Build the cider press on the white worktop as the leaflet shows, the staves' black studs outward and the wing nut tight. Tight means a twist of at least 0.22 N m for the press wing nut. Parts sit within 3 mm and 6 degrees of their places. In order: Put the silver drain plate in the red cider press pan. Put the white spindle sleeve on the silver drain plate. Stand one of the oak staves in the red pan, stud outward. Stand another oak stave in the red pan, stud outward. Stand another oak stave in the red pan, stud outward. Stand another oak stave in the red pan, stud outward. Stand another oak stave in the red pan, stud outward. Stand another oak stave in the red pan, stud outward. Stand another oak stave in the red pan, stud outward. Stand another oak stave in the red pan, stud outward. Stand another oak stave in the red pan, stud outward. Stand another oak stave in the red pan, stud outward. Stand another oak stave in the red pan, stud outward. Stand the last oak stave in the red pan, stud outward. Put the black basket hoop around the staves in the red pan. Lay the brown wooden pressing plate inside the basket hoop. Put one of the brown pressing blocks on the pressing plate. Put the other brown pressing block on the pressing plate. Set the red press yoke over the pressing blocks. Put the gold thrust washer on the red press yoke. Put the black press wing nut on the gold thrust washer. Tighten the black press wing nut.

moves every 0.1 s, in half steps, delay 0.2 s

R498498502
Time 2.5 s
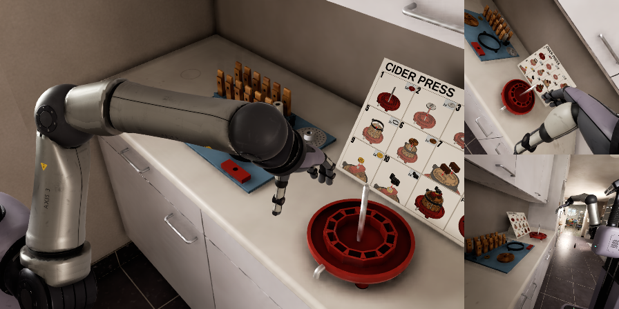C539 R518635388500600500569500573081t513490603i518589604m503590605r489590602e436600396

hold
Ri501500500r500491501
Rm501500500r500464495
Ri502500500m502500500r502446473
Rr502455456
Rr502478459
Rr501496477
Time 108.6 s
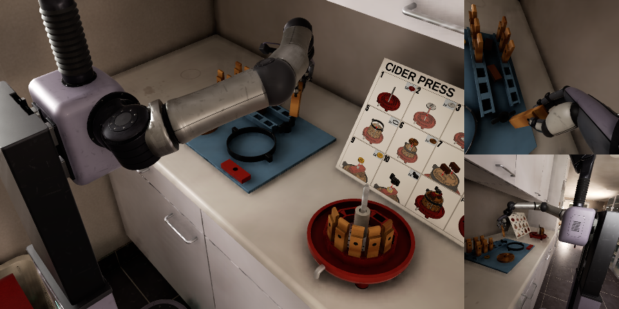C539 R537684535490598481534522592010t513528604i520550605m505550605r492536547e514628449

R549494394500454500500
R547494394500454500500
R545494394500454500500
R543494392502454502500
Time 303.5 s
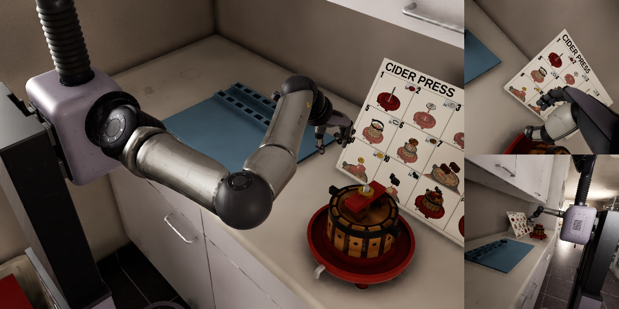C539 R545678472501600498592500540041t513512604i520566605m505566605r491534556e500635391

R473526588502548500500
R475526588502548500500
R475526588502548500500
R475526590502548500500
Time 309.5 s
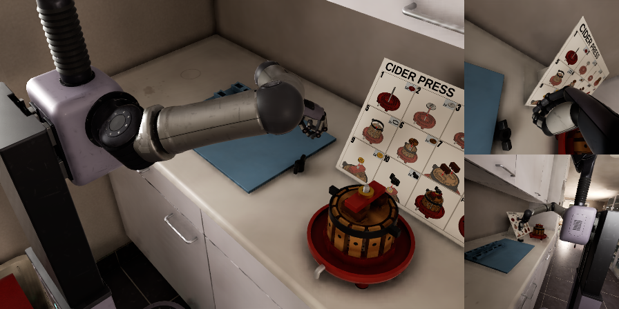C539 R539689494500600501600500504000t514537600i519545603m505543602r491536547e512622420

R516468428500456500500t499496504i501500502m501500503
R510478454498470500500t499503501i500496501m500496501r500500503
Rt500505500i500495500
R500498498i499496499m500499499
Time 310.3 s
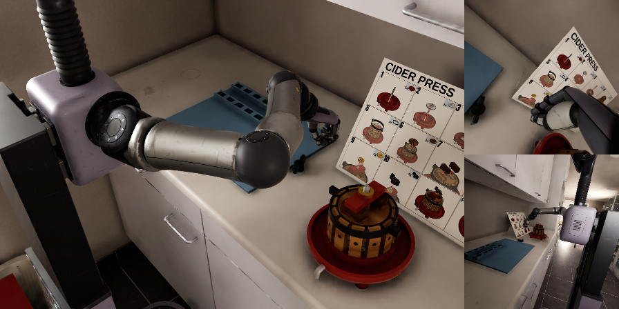C539 R542684481500600500595500531000t513536604i520542605m505541605r492534554e505628400

R494504508500510500500t501505498i499499499m500499499r500500501
R490510516500518500500t500494500i501506500m501508500r500500502
R486518522500526500500t500488501i501512501m501512501r500500503
R482526526500534500500t500491501i501507500m500509500
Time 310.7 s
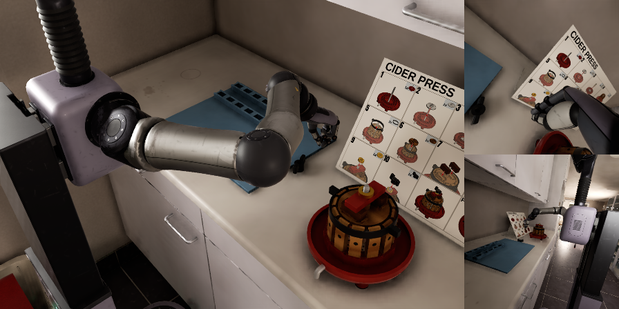C539 R541685482500600500597500526000t513536604i520544605m505542605r492534554e506627402

R480530528500540500500t500486501i500512500m500513501
R480532530500542498500t500494500i499505499m500506500
R480532530500542498500t500488500i499512500m500512500
R480534530500542500500t500496500i500504500m500503500
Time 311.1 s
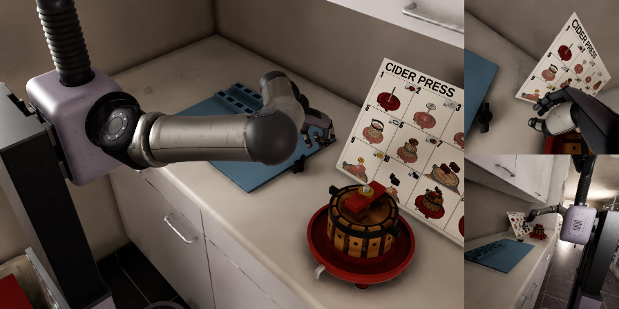C539 R539690486500600500600500504020t513523605i520556605m505556605r492534556e510623413

R480534528500544500500t500490500i500509500m500509500
R480534528500544500500
R480532530500544500500
R480530530500542500500e510518572
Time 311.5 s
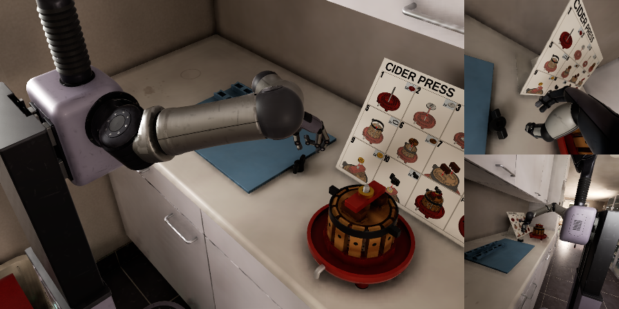C539 R535696491500600500597500477037t513515604i520564605m505565605r492534556e513622427

R480530528500540500500i500501500
R482530524500534500500
R486530516500524500500
R492524510500514500500
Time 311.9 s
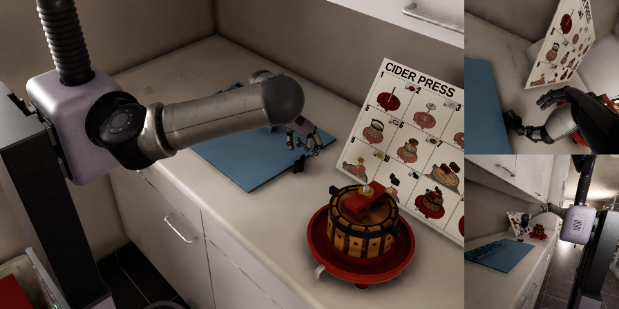C539 R532702496500600500589500454042t513512604i520566605m505567605r492534556e514625439

R494514504
R496506502
hold
hold
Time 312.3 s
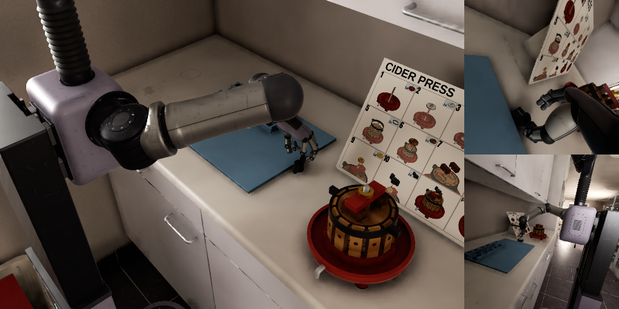C539 R531705497500600500586500448042t513512604i520566605m505567605r492534556e515627442

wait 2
R496514500
R496530500500502500500
R496542500
R496540500
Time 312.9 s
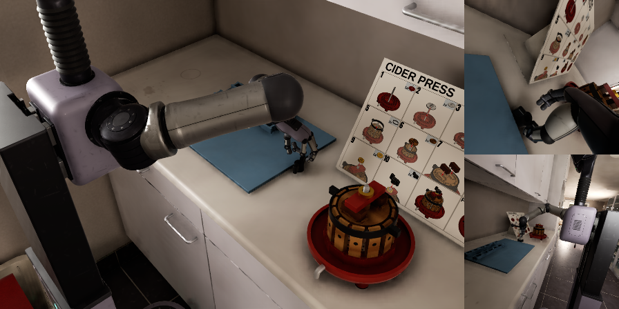C539 R531709497500600500585500448042t513512604i520566605m505567605r492534556e515628443

R498528500
hold
hold
Rt500505500i500496500m500496500
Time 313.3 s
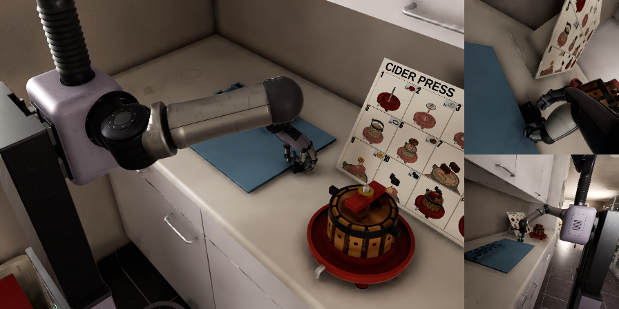C539 R531713497500600500585500448042t513512604i520566605m505567605r492534556e515631445

Ri500495500m500495500
Rt500505500m500495500
Rt500504500i500495500m500495500
Rt500504500i500495500m500495500
Rt500504500m500495500
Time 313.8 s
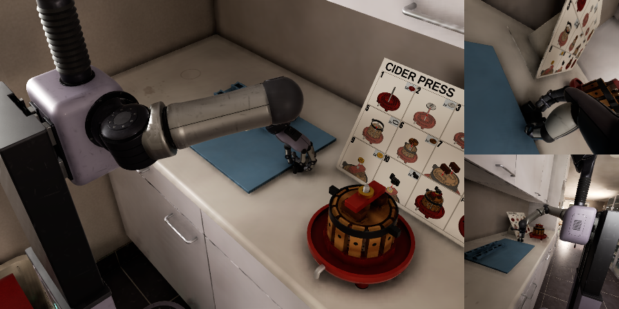C539 R531713497500600500585500448033t513516604i520562605m505562605r492534556e515631445

Rt500504500i500495500m500495500
Rt500504500i500495500m500495500
Rt500504500m500495500
Rt500499500i500499500m500495500
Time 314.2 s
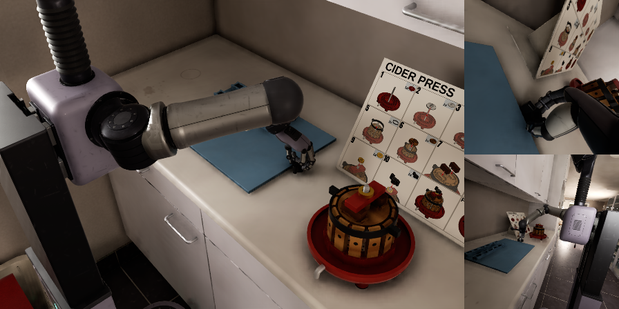C539 R531713497500600500585500448023t513521605i520556605m505556605r492534556e515631445

Rt500504499i500498499m500498499
R496498502t501512497i499495498m500496497r500500498
Rt501515496i499494498m500495497
Rr500500497
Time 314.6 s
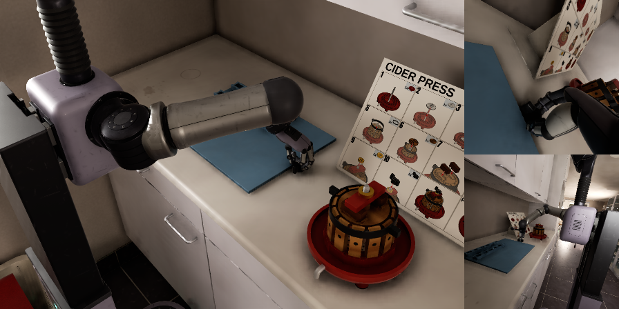C539 R531713497500600500585500448021t513521605i520555605m505553606r492534556e515631445

Ri499493498
Rr500500498
Rm499494498r500500498
Rr500500498
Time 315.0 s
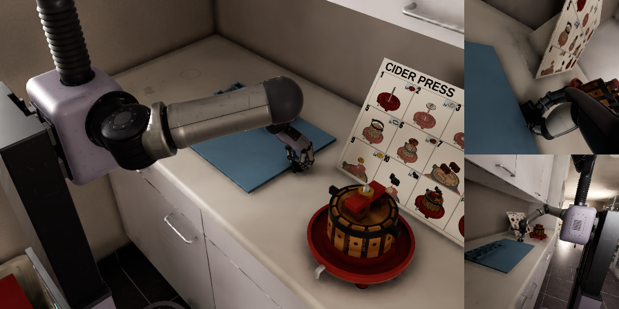C539 R531713497500600500585500448019t513523604i520554605m506553605r492534552e515631445

hold
Rr500500498
hold
R498494500
R498490500r500501498
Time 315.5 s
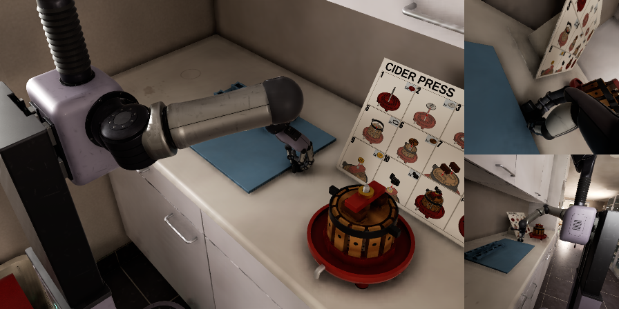C539 R531713497500600500585500448018t513523604i520554605m505553605r492534550e515631445

R498484500
R498480502e500496492
R498476502e500496492
R496476500t500513496r500501499
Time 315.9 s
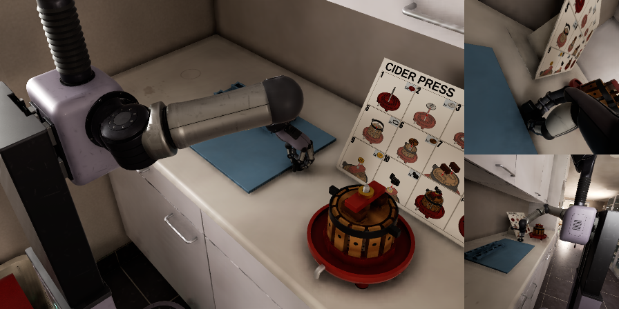C539 R531711497500600500585500448018t513523604i520554605m505553605r492535548e515630444

R496480500t500515496i499492498m500494498
Rt501517495i499491498m500493497
Rm500492497
Ri499490497
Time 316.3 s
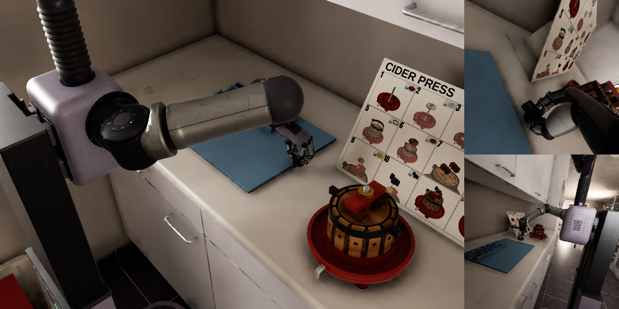C539 R531708497500600500585500448018t512523604i520554605m505553605r492536547e515629443

hold
R498496500500498500500
R502488492500492500500
R506478480500484500500
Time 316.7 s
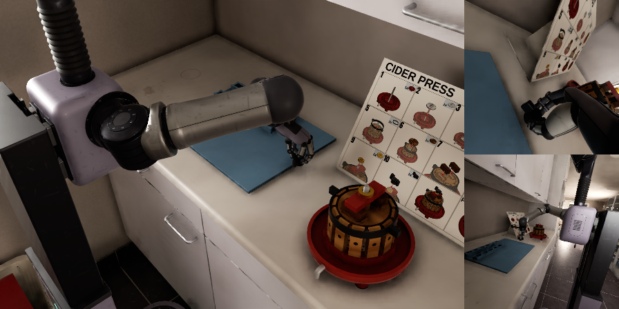C539 R531708497500600500585500448018t512523604i520554605m505553605r492536547e515629443

R510468466500472498500
R514464454500464498500
R516460448500458500500
R516460446500456500500
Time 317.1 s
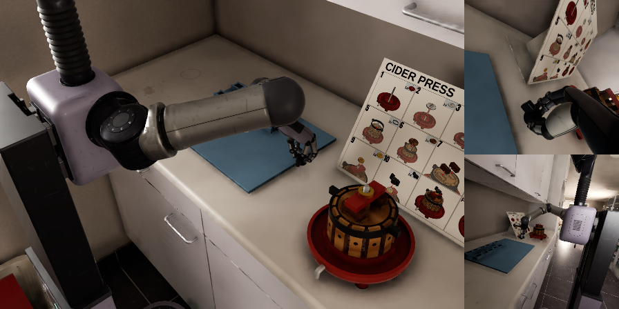C539 R533704492500600500592500461018t512523604i520554605m505553605r492536547e514625434

R518458444500454500500
R516458444500454500500e471516384
R518458444500454500500
R518460444500454498500
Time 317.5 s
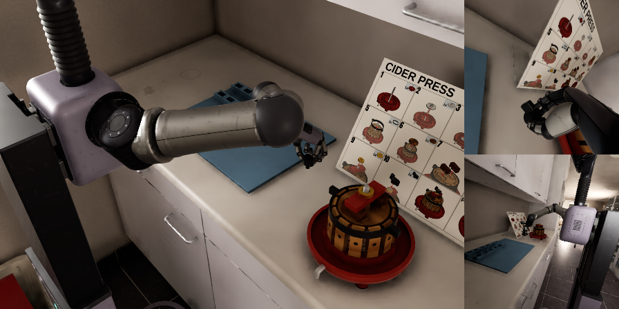C539 R537697482500600501599500488018t512523604i520554605m505553605r492536547e511624414

R518460446500452498500
R518458446500452498500
R518458446500452500500
R518458444500454500500
